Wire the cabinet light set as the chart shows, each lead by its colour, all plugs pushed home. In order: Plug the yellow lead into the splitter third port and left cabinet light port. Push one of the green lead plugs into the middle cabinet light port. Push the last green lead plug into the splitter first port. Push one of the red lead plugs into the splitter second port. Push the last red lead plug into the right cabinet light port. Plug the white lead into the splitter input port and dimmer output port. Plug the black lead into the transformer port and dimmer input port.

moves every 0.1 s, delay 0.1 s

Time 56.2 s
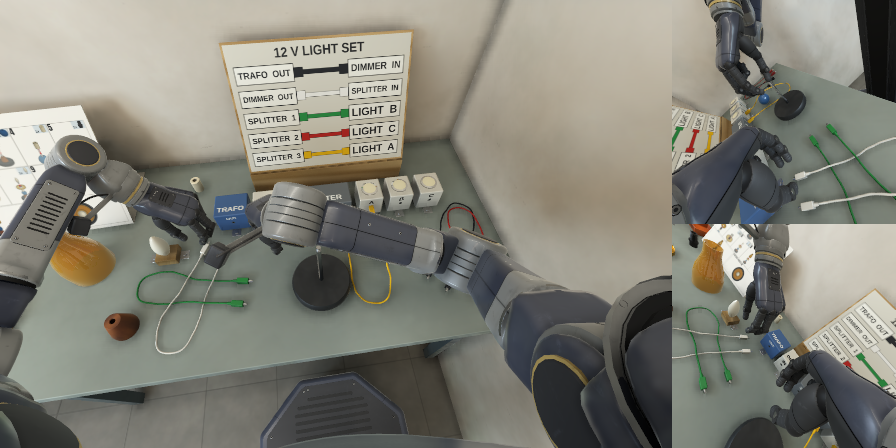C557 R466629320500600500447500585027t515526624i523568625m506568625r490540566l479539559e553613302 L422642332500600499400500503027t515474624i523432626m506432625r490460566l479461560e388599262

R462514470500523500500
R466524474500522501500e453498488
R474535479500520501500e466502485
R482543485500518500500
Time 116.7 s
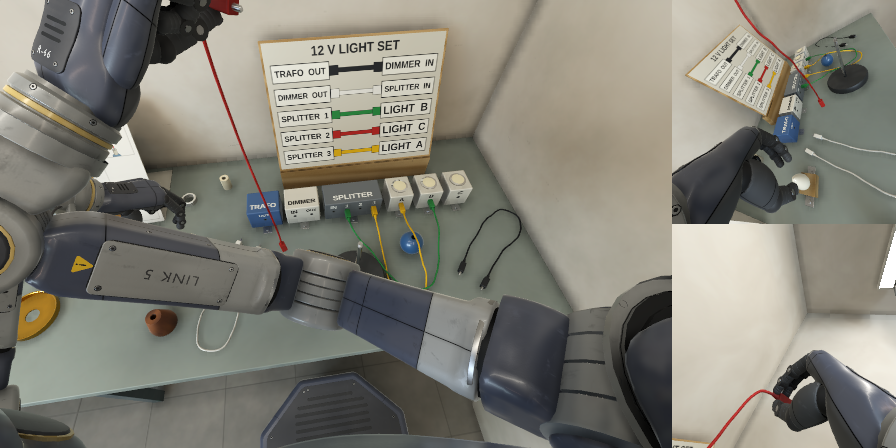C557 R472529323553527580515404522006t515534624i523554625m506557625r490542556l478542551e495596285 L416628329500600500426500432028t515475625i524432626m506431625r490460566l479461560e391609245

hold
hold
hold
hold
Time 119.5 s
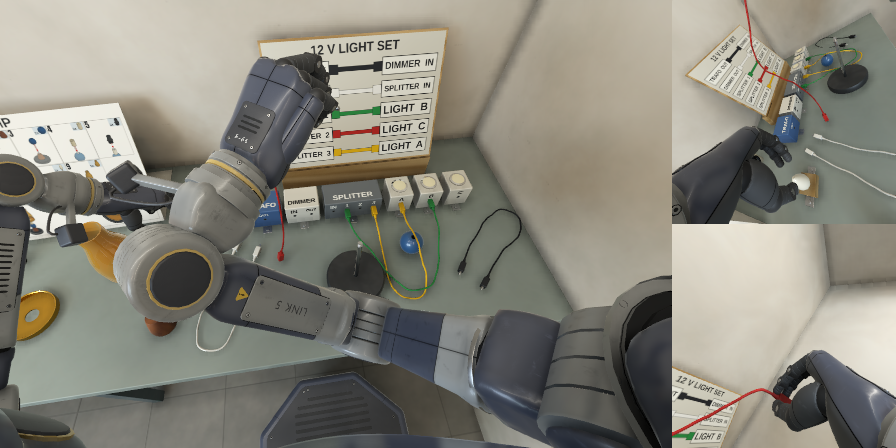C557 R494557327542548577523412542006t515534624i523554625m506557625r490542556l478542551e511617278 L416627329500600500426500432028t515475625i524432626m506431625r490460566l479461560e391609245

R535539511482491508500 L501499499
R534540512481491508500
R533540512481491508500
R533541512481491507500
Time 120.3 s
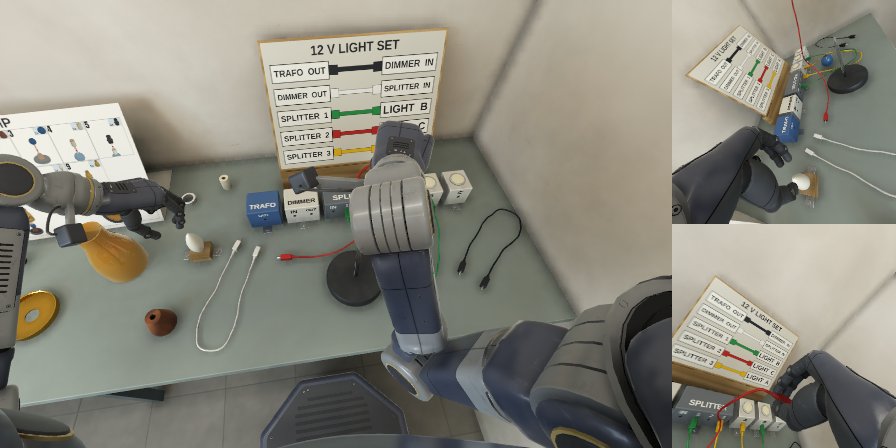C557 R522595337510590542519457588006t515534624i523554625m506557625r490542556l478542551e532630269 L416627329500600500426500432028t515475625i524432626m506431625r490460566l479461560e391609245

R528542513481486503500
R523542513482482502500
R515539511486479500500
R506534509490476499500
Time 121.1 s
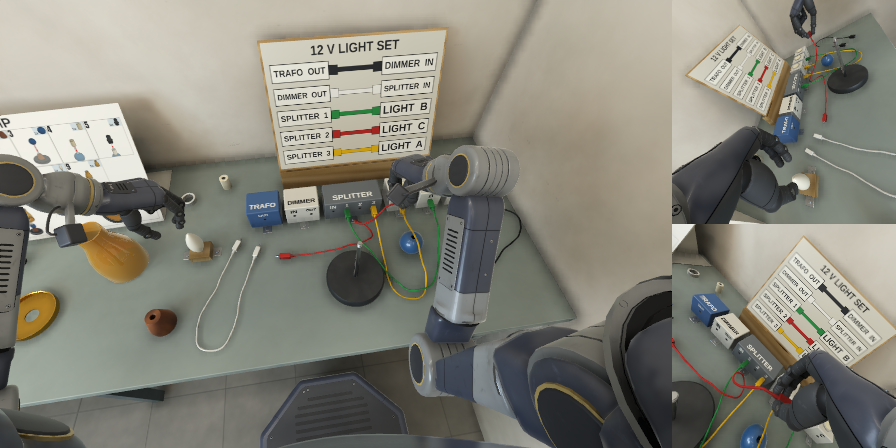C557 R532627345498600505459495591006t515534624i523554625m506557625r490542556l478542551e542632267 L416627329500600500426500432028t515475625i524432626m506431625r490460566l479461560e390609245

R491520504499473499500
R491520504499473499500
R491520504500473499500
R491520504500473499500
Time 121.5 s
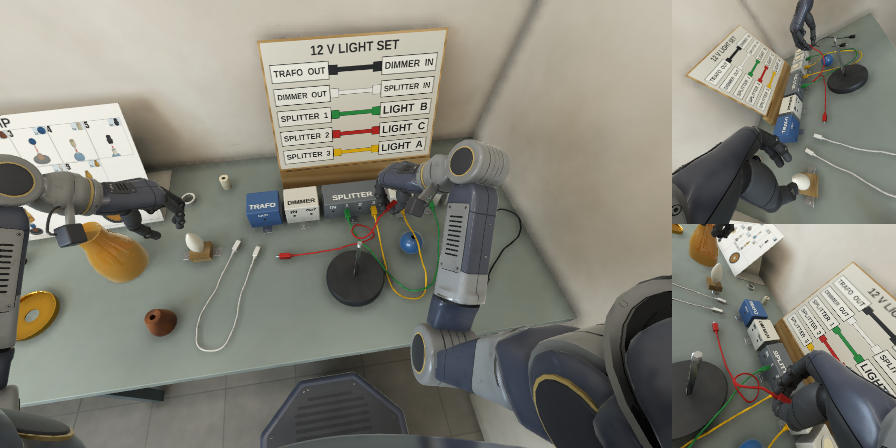C557 R527637348498600503423497563006t515534624i523554625m506557625r490542556l478542551e543631271 L416627329500600500426500432028t515475625i524432626m506431625r490460566l479461560e390609245

R491520504499473499500
R491520504499473499500
R491520504500473499500
R491520504500473499500
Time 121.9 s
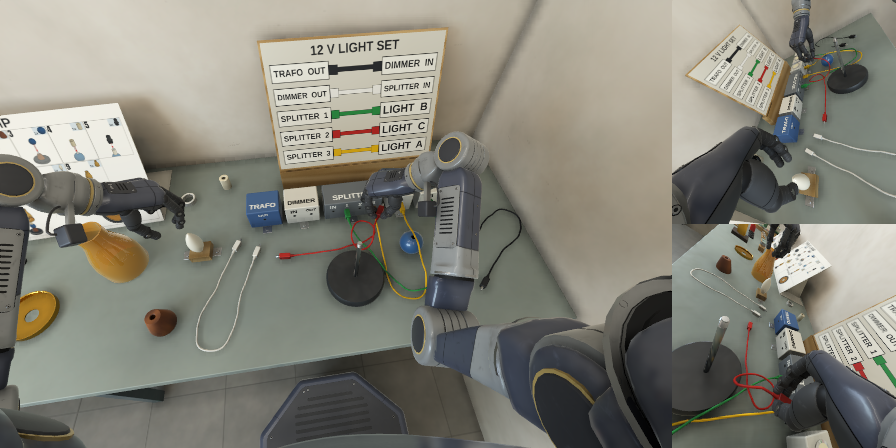C557 R524645349499600501405499531006t515534624i523554625m506557625r490542556l478542551e544629277 L416627329500600500426500432028t515475625i524432626m506431625r490460566l479461560e390609245

R491521504500473499500
R492522504500475499500
R493527508501482499500
R495529512501490500500
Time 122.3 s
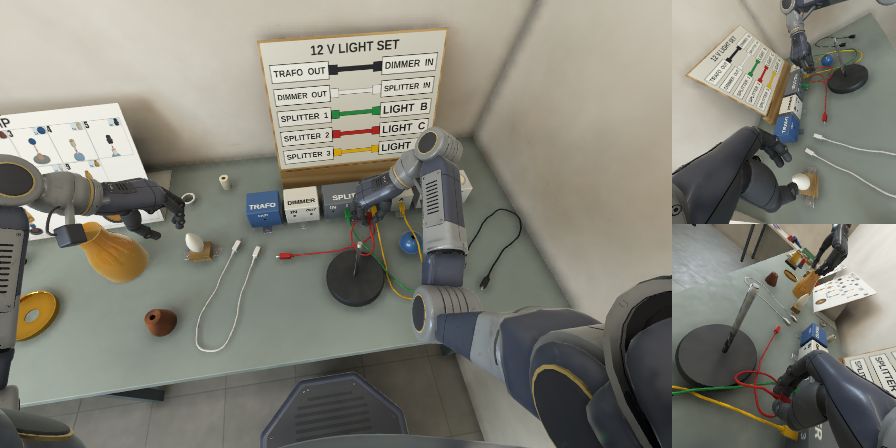C557 R520655352500600500400500493006t515534624i523554625m506557625r490542556l478542551e544626284 L416627329500600500426500432028t515475625i524432626m506431625r490460566l479461560e390609244

R498520512500495500500
R499507511
R500501507
hold
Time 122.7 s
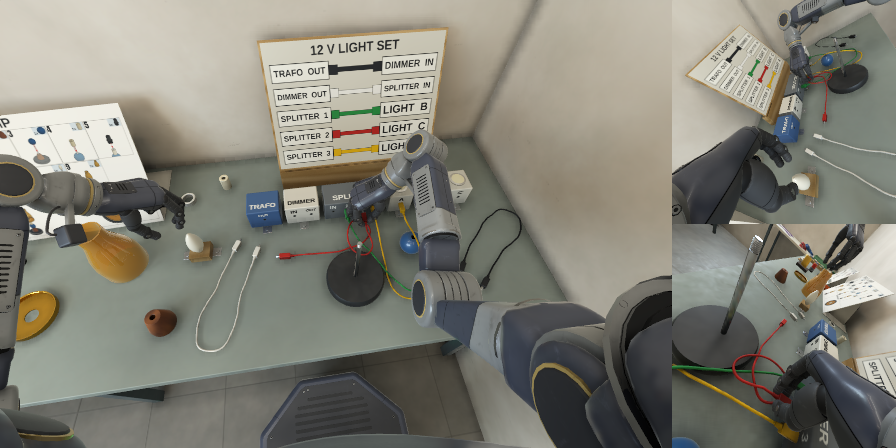C557 R518663357501600500401501486006t515534624i523554625m506557625r490542556l478542551e544622290 L416627329500600500426500432028t515475625i524432626m506431625r490460566l479461560e390609244

hold
hold
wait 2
R500499500
R499499500
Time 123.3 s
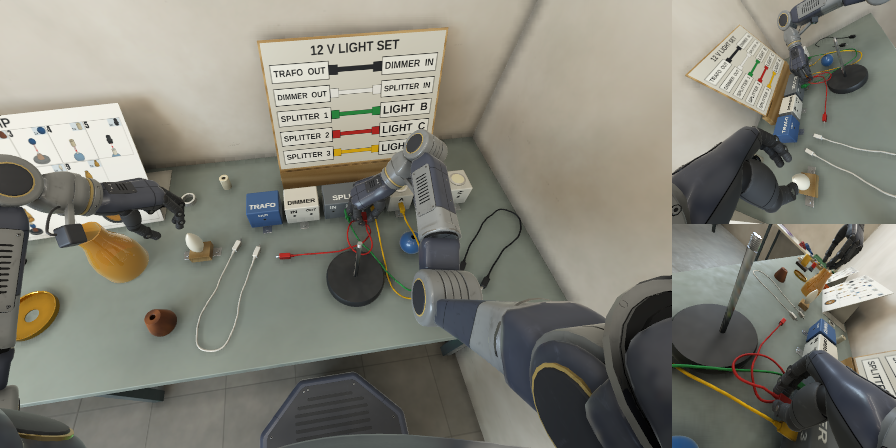C557 R518663357501600500401501486006t515534624i523554625m506557625r490542556l478542551e544622290 L416627329500600500426500432028t515475625i524432626m506431625r490460566l479461560e390609244

hold
hold
hold
R500500500t502521493i498489496m500490495r500501500
R498501501499499500500t502522492m500489495
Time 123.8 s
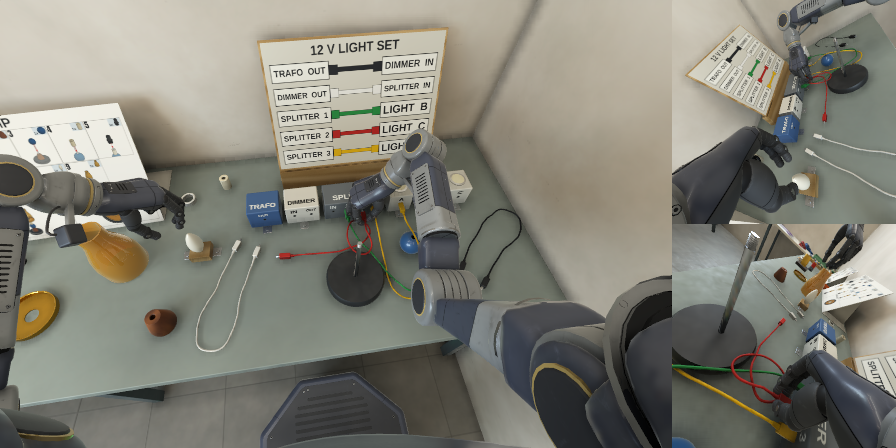C557 R518663358501600500401501486006t515534624i523554625m506557625r490542556l478542551e544622290 L416627329500600500426500432028t515475625i524432626m506431625r490460566l479461560e390609244

R496502502497498500500i498488495
R497501503t502523491m499488494
R499500504
R500500503
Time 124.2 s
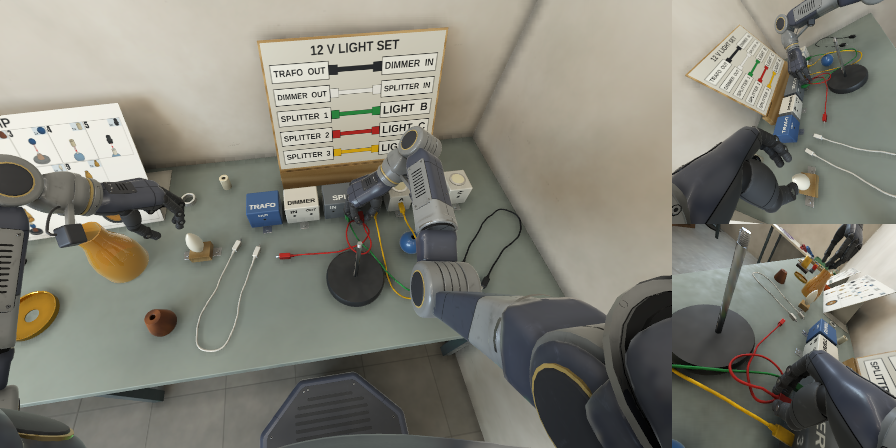C557 R516663359501600497401500484006t515534624i524553625m507557626r490543556l478542551e544620293 L416627329500600500426500432028t515475625i524432626m506431625r490460566l479461560e390609244

R502499502
R502498502
R501499502
R501499504
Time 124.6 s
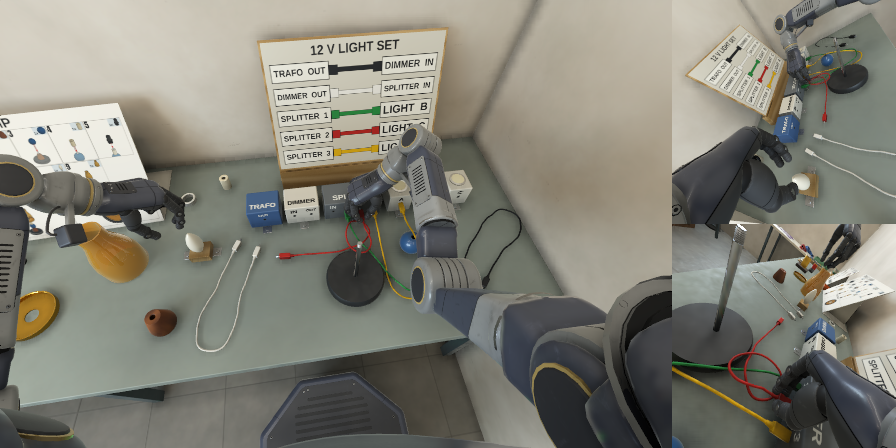C557 R517663360501600497401500484006t515534624i524553625m507557625r490543556l478542551e544619294 L416627329500600500426500432028t515475625i524432626m506431625r490460566l479461560e390609244

R501498505
R501498506
R501499507
R501498508501500500500
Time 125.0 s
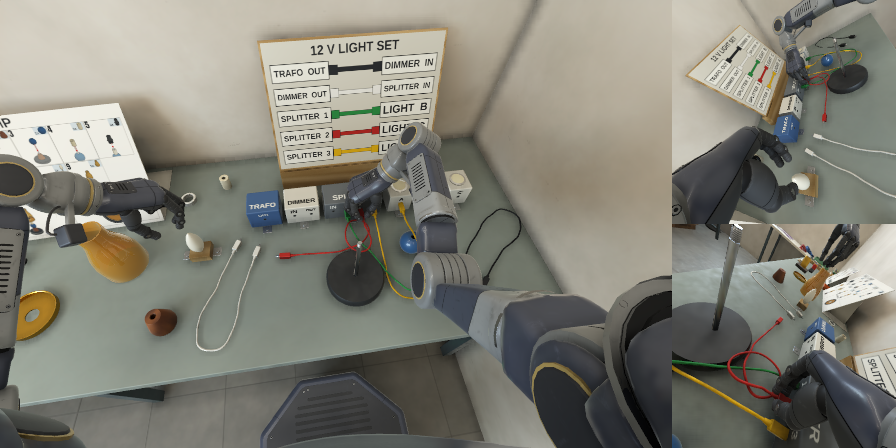C557 R517663362501600496401500484006t516535624i525553625m507557626r490543556l478542551e544618296 L416627329500600500426500432028t515475625i524432626m506431625r490460566l479461560e390609245

R501497509
R501498510
R500498512
R501498511
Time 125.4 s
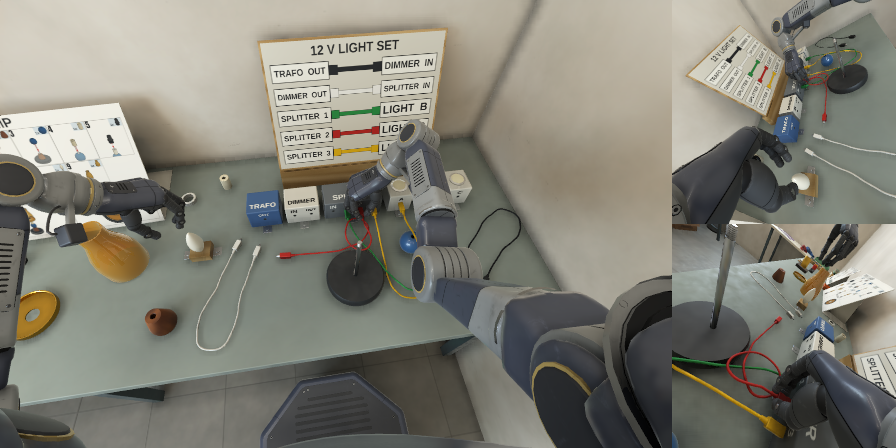C557 R517663364501600495401500483006t517536624i525555626m507558626r490543556l478542551e544616299 L416627329500600500426500432028t515475625i524432626m506431625r490460566l479461560e390609245

R501497512
R501497513
R501500500500500500500
hold
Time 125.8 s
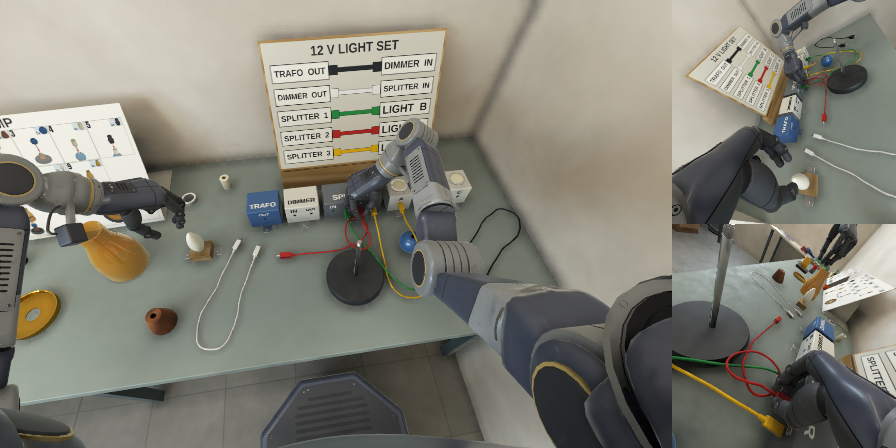C557 R517663365501600495401500483006t518536624i526555626m507558626r490543556l478542551e544615301 L416627330500600500426500432028t515475625i524432626m506431625r490460566l479461560e390609246

hold
hold
hold
hold
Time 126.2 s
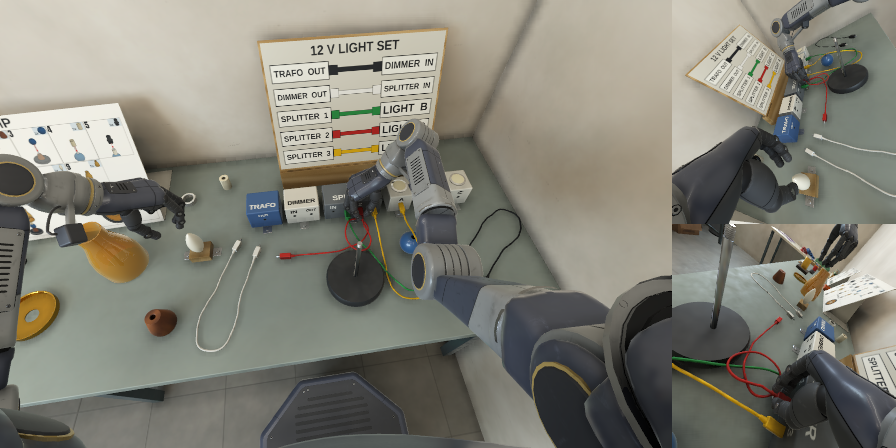C557 R517663363501600494402500483005t517536624i525555626m507558626r490543556l478542551e544616299 L416627329500600500426500432028t515475625i524432626m506431625r490460566l479461560e390609245

R501500499
R501500497
R502500496
R502500495
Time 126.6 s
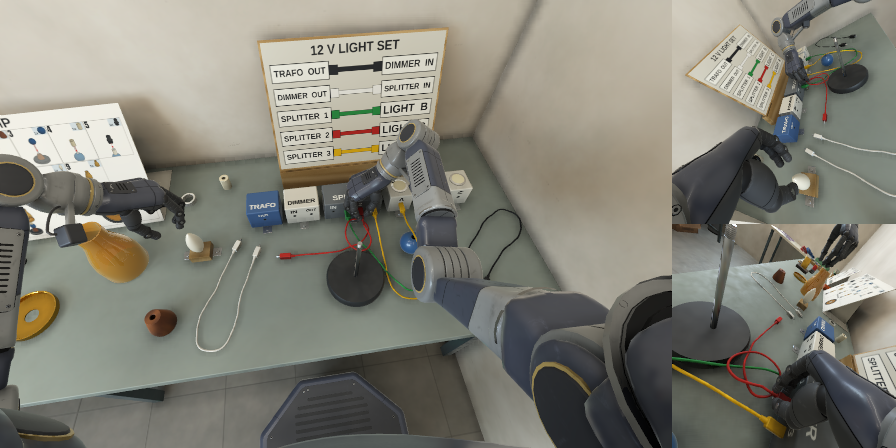C557 R517663362501600495401500483005t517536624i525554626m507558626r490543556l478542551e544617298 L416627329500600500426500432028t515475625i524432626m506431625r490460566l479461560e391609244

R501500495
hold
hold
R501499499500500500500
hold
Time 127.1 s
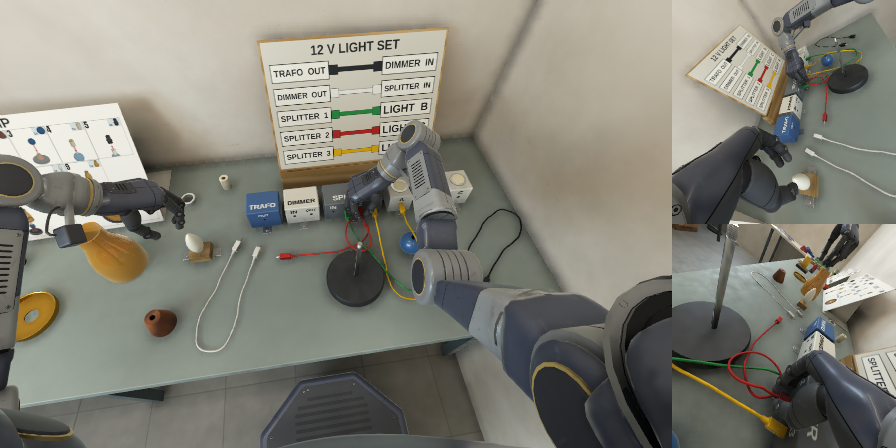C557 R517663362501600495401500483005t515536624i525554626m507558626r490543556l478542551e544617297 L416627328500600500426500432028t515475625i524432626m506431625r490460566l479461560e391609244

R501499498
hold
R501499499
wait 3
Rt502521492
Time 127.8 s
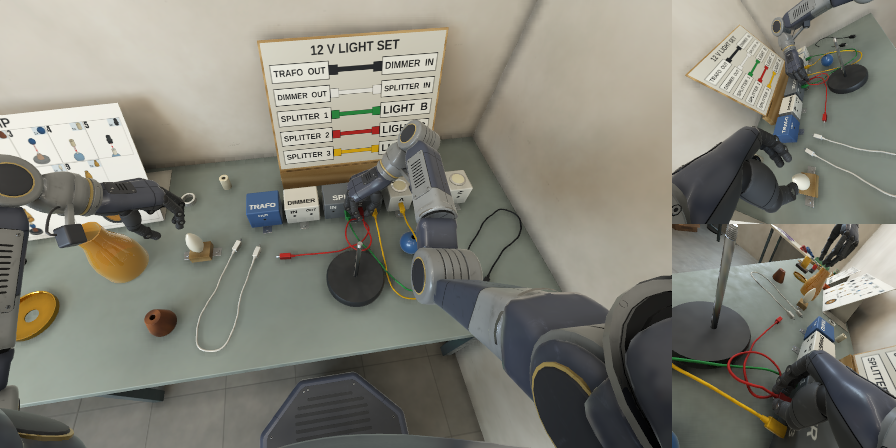C557 R517663362501600495401500483005t516536624i525554626m507558626r490543556l478542551e544617297 L416627329500600500426500432028t515475625i524432626m506431625r490460566l479461560e391609244

Rt501514495i498494497m499492496r500499502l500499501
Rt500501499i499504499m499501498r500498506l501498506
Rt499494500i500510500m499507499
Rt499492501i501511500m500507500
Rt499492501i499509501m500507501r500500502
Rt500496500i499504500r500500502l500500502
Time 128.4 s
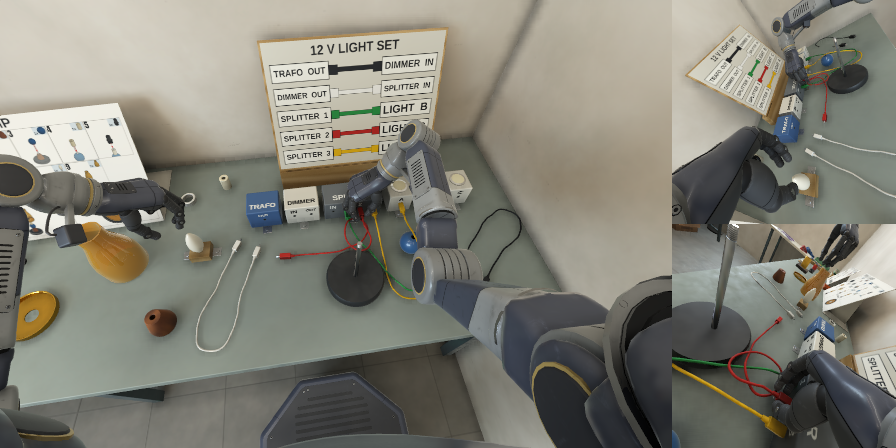C557 R517663362501600495401500483019t515530624i525564625m506563625r490541562l479540557e544617297 L416627329500600500426500432028t515475625i524432626m506431625r490460566l479461560e390609244

Rt500499500i499501500r500500502
R500498499m500504501r500500502l500500502
R500491496m500504501r500500502
R499482493500502500500m500504501
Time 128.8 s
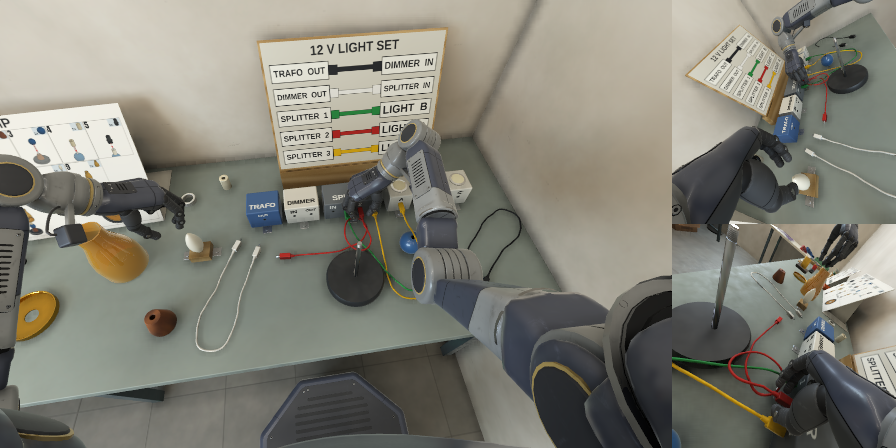C557 R517663362501600495401500483023t515528624i524566625m506565625r490541564l478540558e544617298 L416627329500600500426500432028t515475625i524432626m506431625r490460566l479461560e390609244

R495471491500509500500t500501500m500499500
R490464490500517500500l501499501
R484468488500523500500
R479478486501525500500t500499500
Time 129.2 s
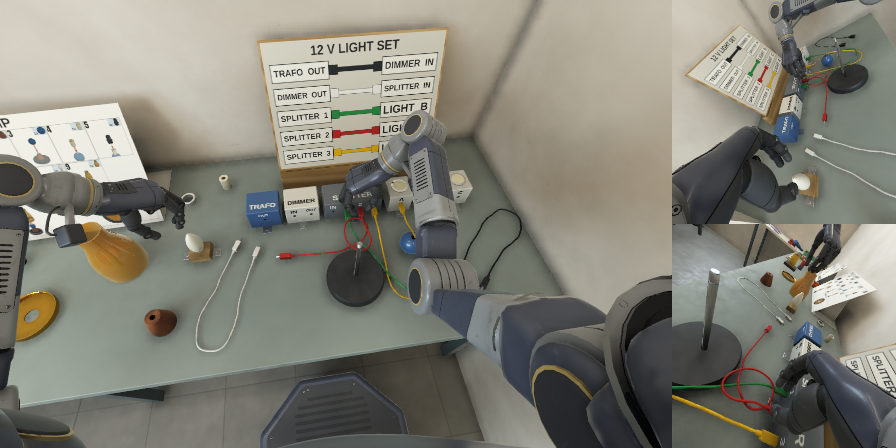C557 R514651359500600495400500497023t515528624i524566625m506567626r490541566l478539559e542620293 L416627329500600500426500432028t515475625i524432626m506431625r490460566l479461560e390609244

R476486485501526500500
R474491484500527500500i500501500
R473496483500527500500
R472498482501526500500t500499500m500501500
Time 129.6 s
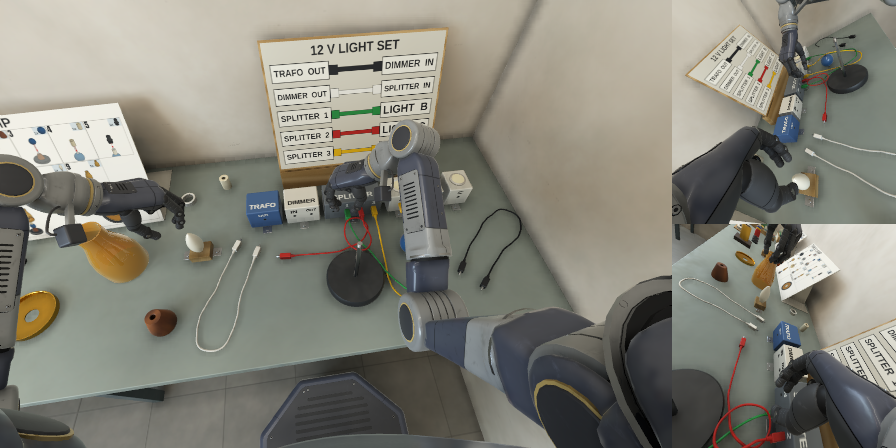C557 R504644353499600497407501536024t515527624i524566625m506566626r490541566l479539560e538627281 L416627329500600500426500432028t515475625i524432626m506431625r490460566l479461560e391609245

R472499482501526500500
R472500482500527500500i500501500
R472503482500527500500m500501500
R473506483501527499500t501499500i500501500
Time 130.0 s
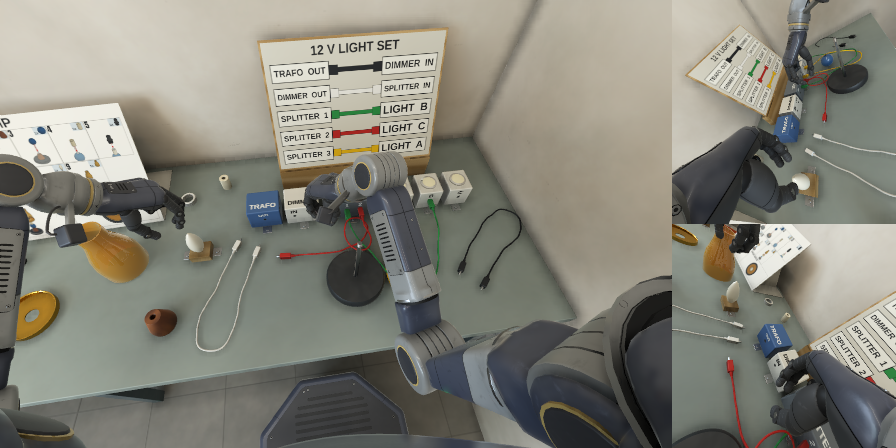C557 R489644345499600498432501574026t514526624i524567625m506567626r490541566l479539560e537632267 L416627329500600500426500432028t515475625i524432626m506431625r490460566l479461560e391609245

R474510484501527499500
R475515484500526500500
R477523485500526500500
R480529487500526500500
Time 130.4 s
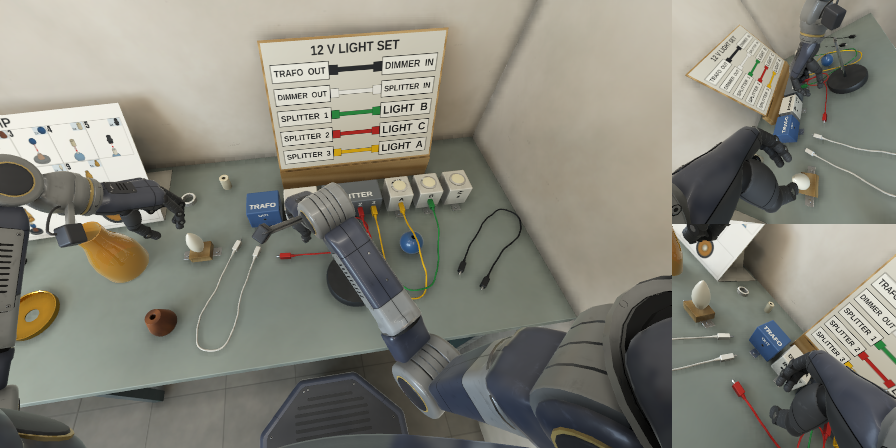C557 R478650338500600499467501594027t515526624i524568625m506568626r490541566l479539560e536632262 L416627329500600500426500432028t515475625i524432626m506431625r490460566l479461560e391609245

R486529491501521500500
R492524494501514500500
R496513496500507500500
R499504499500503500500
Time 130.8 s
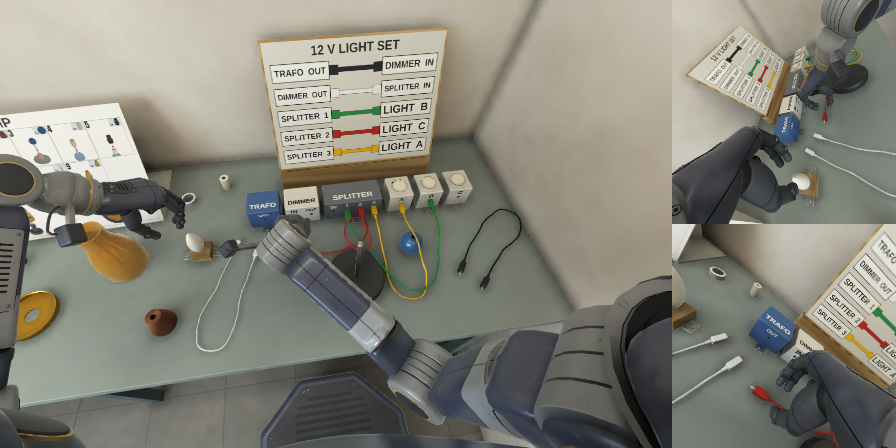C557 R472661335500600500492500600027t515525624i524568625m506568626r490541566l479539560e535632261 L416627329500600500426500432028t515475625i524432626m506431625r490460566l479461560e391609245

hold
hold
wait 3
R502500499
hold
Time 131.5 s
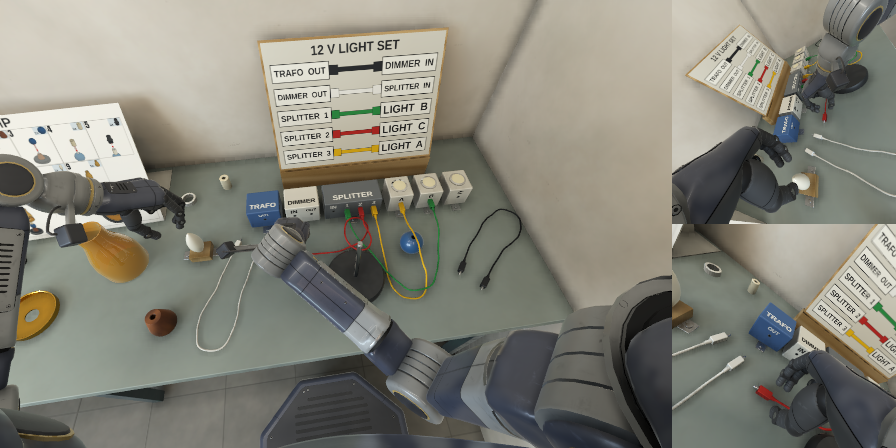C557 R471662334500600500495500600027t515525624i524568625m506568626r490541566l479539560e534632262 L416627329500600500426500432028t515475625i524432626m506431625r490460566l479461560e391609245

R502499499
hold
hold
R499503502
R498507504
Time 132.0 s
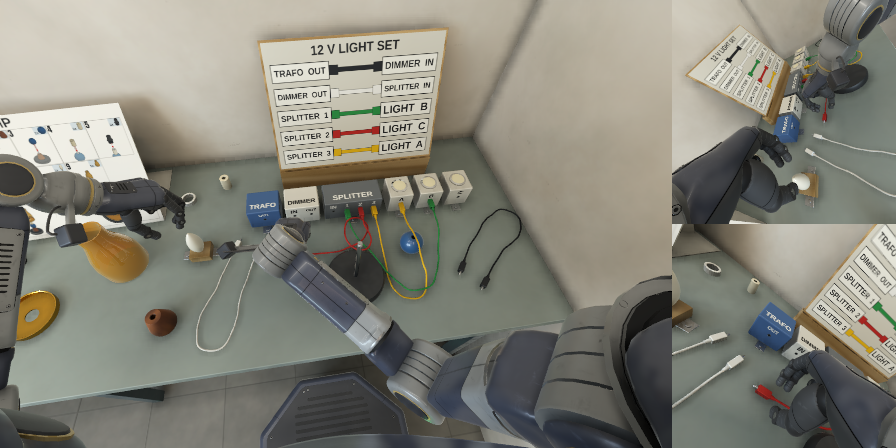C557 R472662334500600500495500600027t515525624i524568625m506568626r490541566l479539560e534632262 L416627329500600500426500432028t515475625i524432626m506431625r490460566l479461560e391609245

R498509504
R499510502t500501500m500499500
R500512501t500506499i500498500m500497499l500500499
R501514500t500502500m500498500
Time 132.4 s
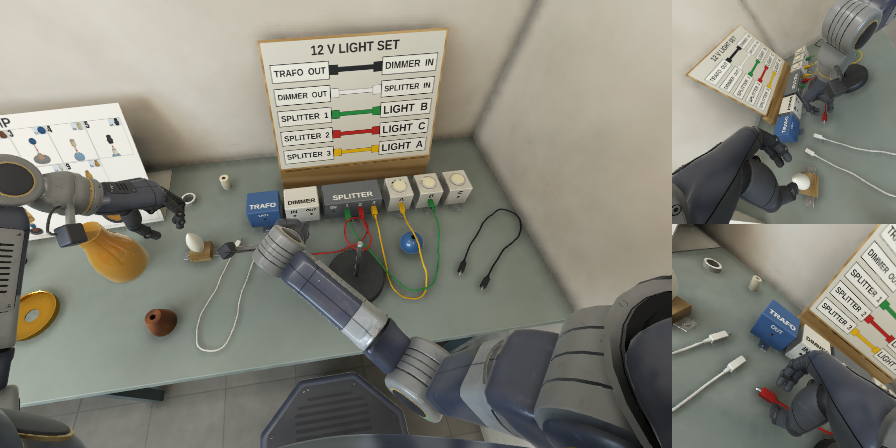C557 R471666336500600500495500600027t515526624i524568625m506568626r490541566l479539560e534632262 L416627329500600500426500432028t515475625i524432626m506431625r490460566l479461560e391609245

R501511499t500506499i500497500m500497499
R501507499t500502500i500497500m500497500
Rt500503500i500495500m500495500
Rt500502500i500495500
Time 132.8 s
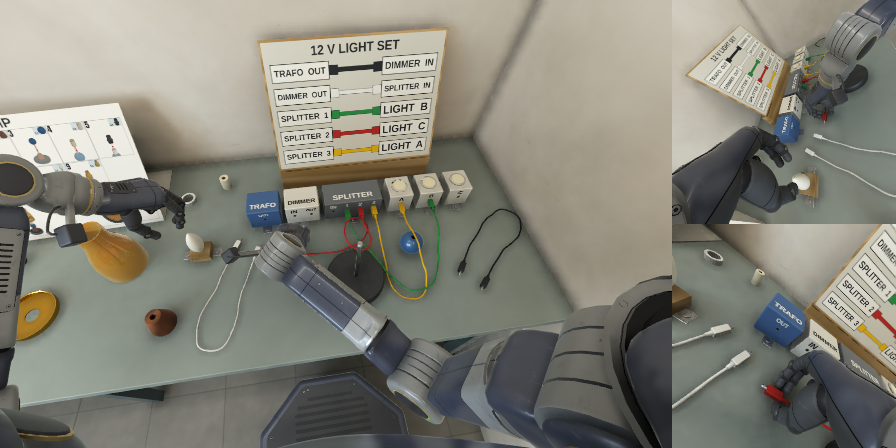C557 R471671336500600500495500600019t515531624i524565625m506564625r490541566l479539559e534632262 L416627329500600500426500432028t515475625i524432626m506431625r490460566l479461560e391609245

Rt500503500i500495500m500495500
Rt500503500i500495500m500495500
Rt500503500i500495500m500495500
Rt499503500i500494500m500495500
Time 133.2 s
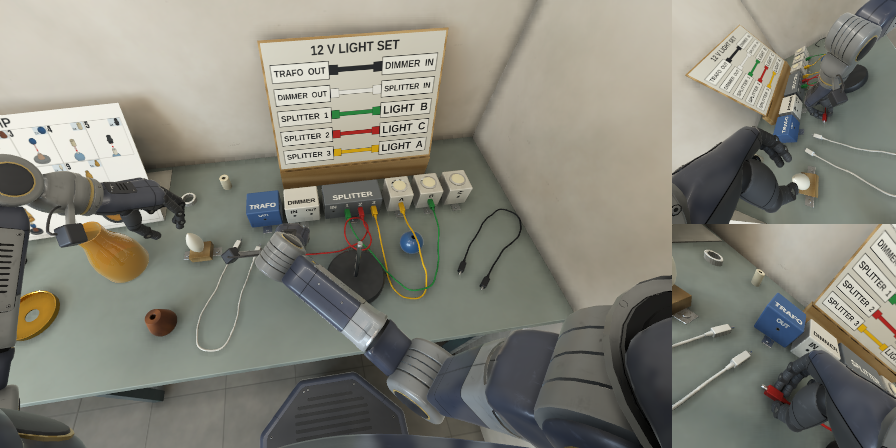C557 R471671336500600500495500600011t516533624i524560626m506559625r490541566l479539559e534632262 L416627329500600500426500432028t515475625i524432626m506431625r490460566l479461560e391609245

Rt500499500i500499499m500495500
Rt500504499i499497499m500499499
Rt501511497i499495498m500497498r500500498l500501498
Rt502517495i498492498m500495497r500500497l501500497
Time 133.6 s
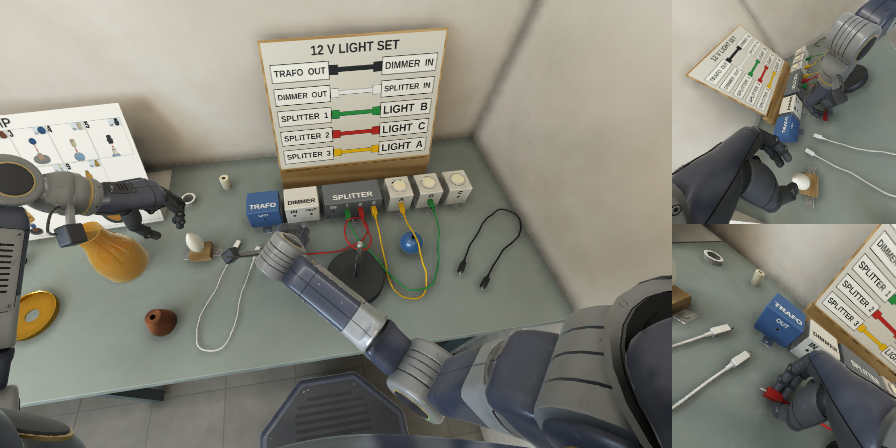C557 R471671336500600500495500600009t515532625i524557626m506555626r490541566l479539559e534632262 L416627329500600500426500432028t515475625i524432626m506431625r490460566l479461560e391609245

Ri498492497m499494497l501501497
R501499499t501516495i498491497m499492497r500500497l501501497
R501490500i498490497r500500497
R502477500500501500500l500500498
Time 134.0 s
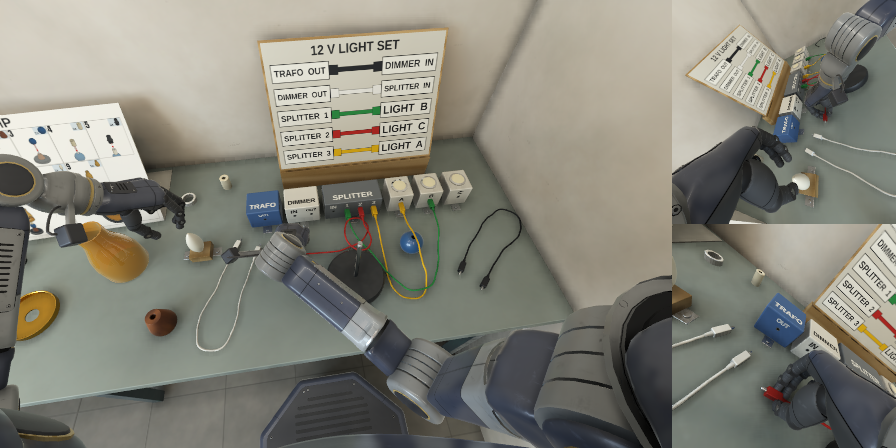C557 R471671336500600500495500600007t515535624i523557626m506555625r490541562l479540556e534632262 L416627329500600500426500432028t515475625i524432626m506431625r490460566l479461560e391609245

R503462501500502500500t502516494m500492496r500500497l500500498
R503451502500504500500
R504444503500506500500t502517494i498490496r500501497l500501498
R505441503500507500500e475489514 L502500499
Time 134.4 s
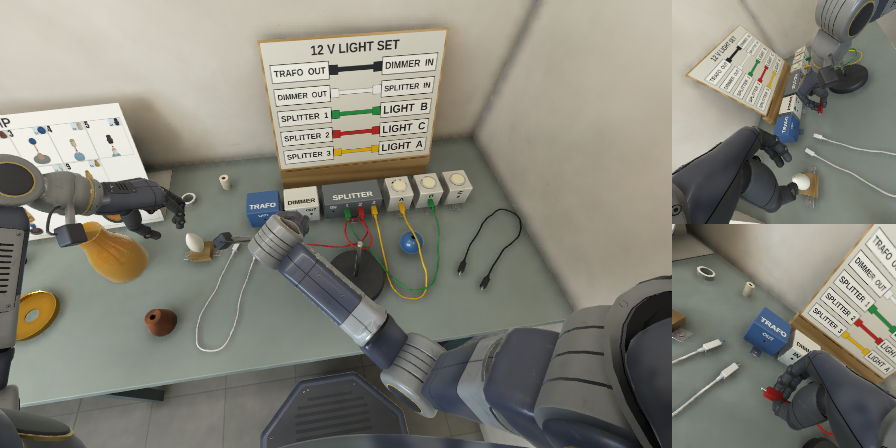C557 R471655337500600500498500600006t515534624i524557626m507555626r490541559l479540553e531631264 L416627329500600500426500432028t515475625i524432626m506431625r490460566l479461560e391609245

R505439503500507500500 L506501500500502500500
R504438502500507500500r500501498l500501499 L513503501500504500500
R505439503499507500500 L525508504500508500500
R507440503499507500500 L537512507500512500500
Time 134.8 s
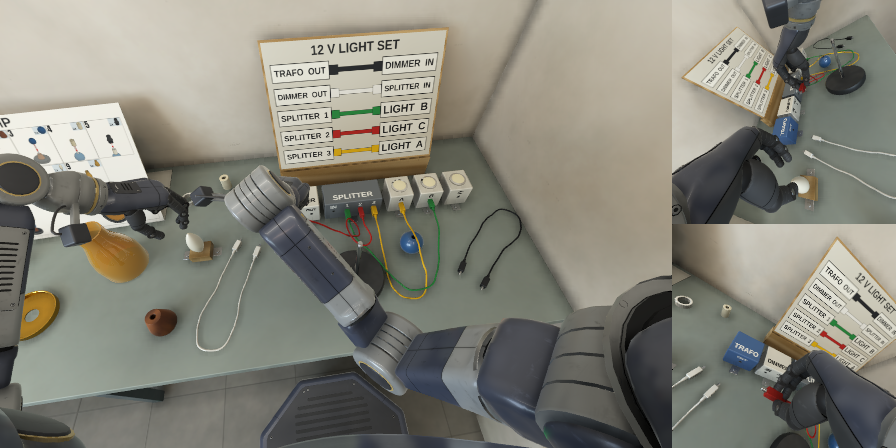C557 R473629338500600500509500600006t515535624i523556626m507555626r490542557l478541552e520625272 L418628329501600500424500434028t515475625i524432626m506431625r490460566l479461560e391610246

R512441504500509499500e471471521 L545515509500515501500
R518444506500510499500e468470513 L550517509500516500500
R530454508500512500500e469473502 L551517509501517500500
R542467509500514500500e474478496 L549516508501517500500
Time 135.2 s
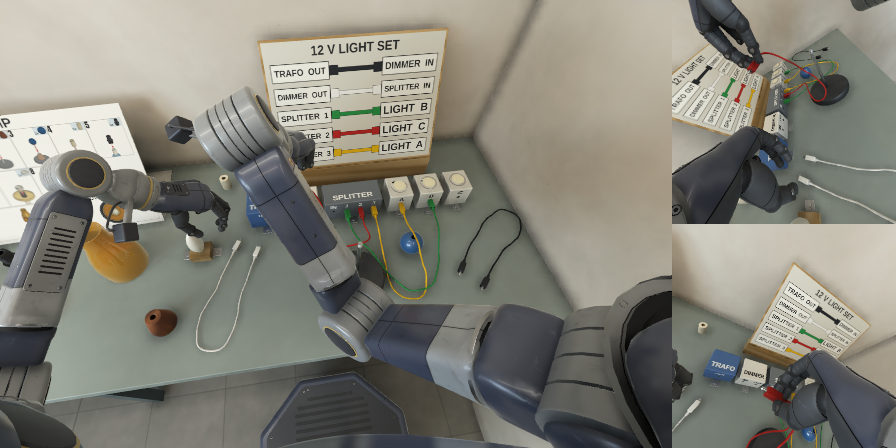C557 R478603341500600500522500598006t515535624i523556626m507555625r490542556l478542551e506612280 L437635333500600499412500452028t515475625i524432626m506431625r490460566l479461560e395611254

R552481510500515500500e482485494 L543514507500514500500
R558493512501516499500e487490493 L534511506500511500500
R560500513501516499500e488490493 L520506503501506500500
R561504512500516499500e487487495 L508502501501502500500
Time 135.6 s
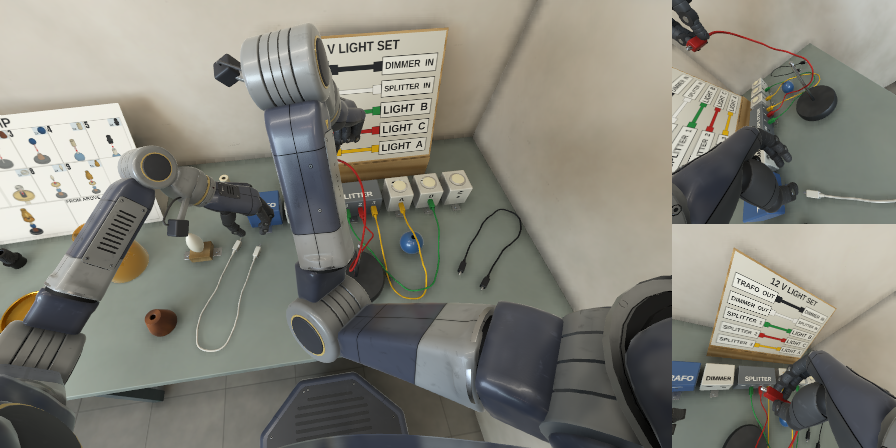C557 R499594345499600500543501590006t515535624i523556626m507555625r490542556l478542551e497605278 L455642337500600499404499473028t515475625i524432626m506431625r490460566l479461560e400610265

R560508511500516499500e490488499 L503500499
R559513511501516499500e501497508
R558520512501517498500e512507514
R557525512501517499500
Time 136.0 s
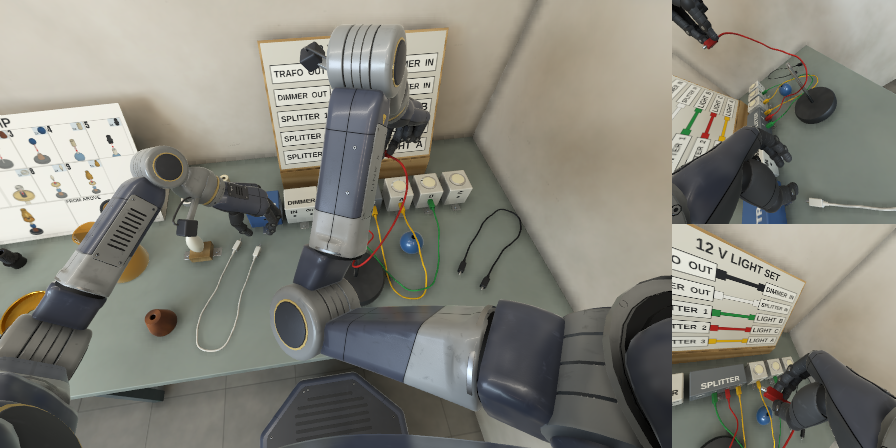C557 R525597351499600499564501577006t515535624i523557626m507555625r490542556l478542551e494600278 L457642337500600500403500475028t515475625i524432626m506431625r490460566l479461560e401610266

R553531510500517499500
R549535508500517499500
R545539506501516499500 L500499499
R542543506501516500500
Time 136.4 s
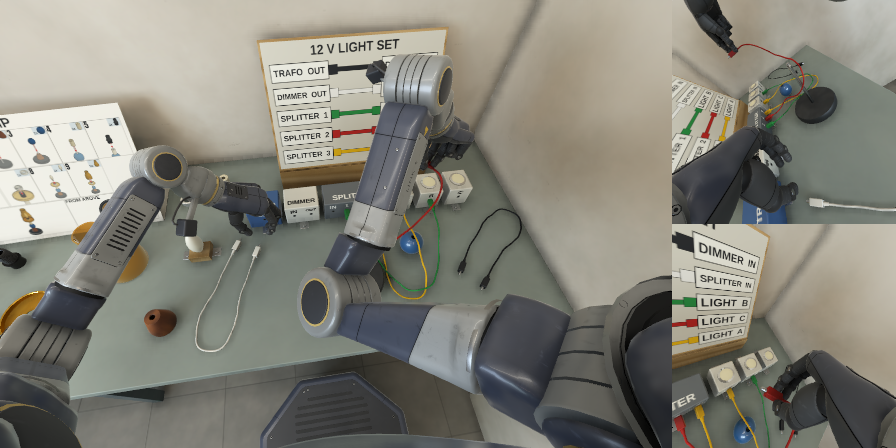C557 R548610355500600499582501558006t515535624i523557626m507555625r490542556l478542551e502606283 L457642337500600500403500474028t515475625i524432626m506431625r490460566l479461560e400610266

R540545506501516500500
R539545505500516499500
R539545505500516499500
R539546505501516500500
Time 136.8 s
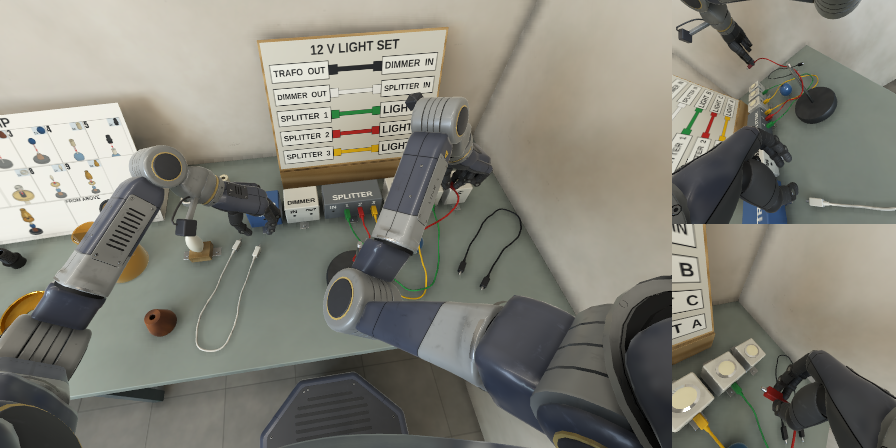C557 R565630358500600499593500536006t515535624i523557626m507555625r490542556l478542551e510613285 L457642337500600500403500474028t515475625i524432626m506431625r490460566l479461560e400610266

R539546505501516500500
R536546506500515500500
R526544509500511500500
R516538512501507499500
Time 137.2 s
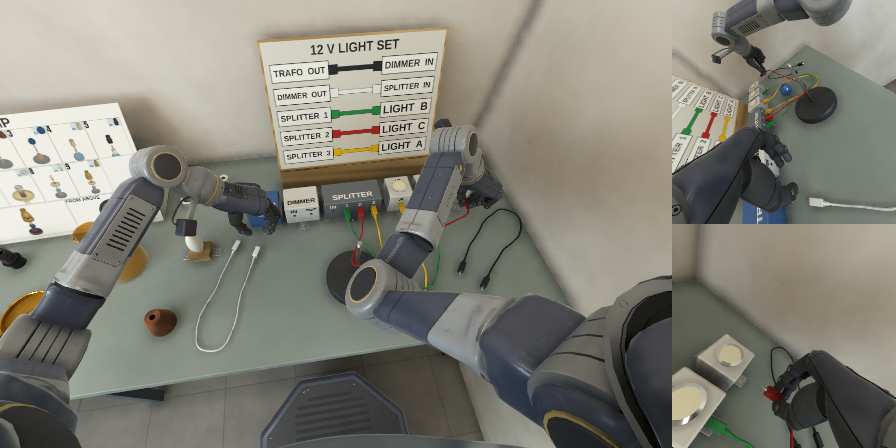C557 R582651361499600499599501513006t516534624i523557626m507554625r490542556l478542551e519615289 L457642337500600500403500474028t515475625i524432626m506431625r490460566l479461560e400610266

R508524513
R504511513
R503503510
hold
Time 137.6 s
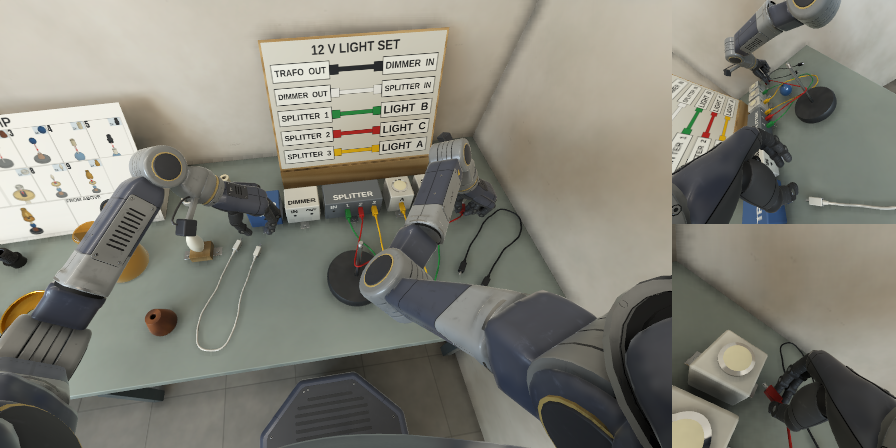C557 R586664367500600499600500506007t519530625i523555625m506548622r490542556l478542551e525615294 L457642337500600500403500474028t515475625i524432626m506431625r490460566l479461560e401610267

hold
hold
Rm499500500r500501500
hold
hold
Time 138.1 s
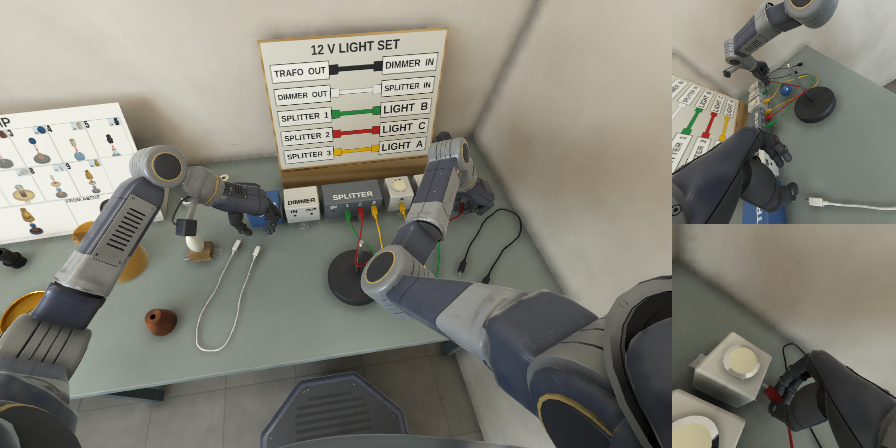C557 R585664367500600499600500506007t519530625i523555625m506548622r490542556l478542551e525614294 L457642337500600500403500474028t515475625i524432626m506431625r490460566l479461560e401610267

R504498501500500500500
hold
L502500500
hold
